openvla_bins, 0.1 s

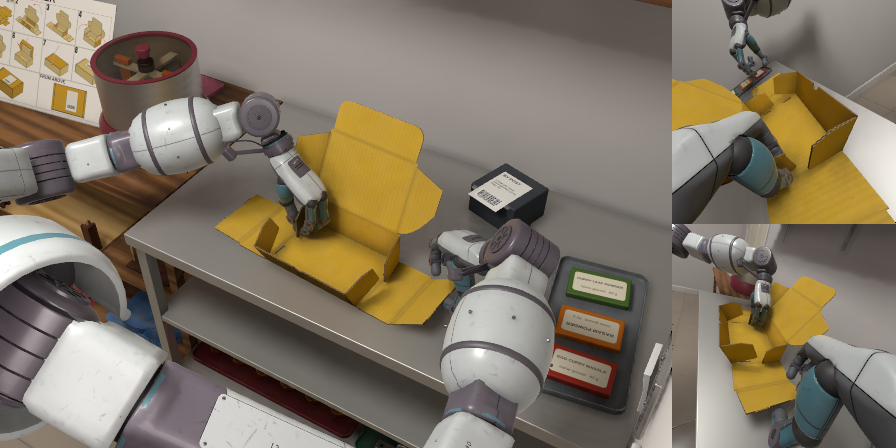R 191 116 1365, -18 69 70, -24 -72 65, 34, tips 24 21 138, 23 96 140, 9 54 93. L -71 5 1598, -1 75 67, -82 -39 42, 0, tips 22 -49 152, 26 -66 154, 6 -65 152. Base. Camera 1085, -2 -75 -66

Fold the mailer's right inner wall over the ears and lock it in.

129 133 123 125 142 146 73 128 128 128 128 128 128 128 128 128 128 128 128 128 128 128 0 128 128 128 128 128 128 128 128 128 128 128 128
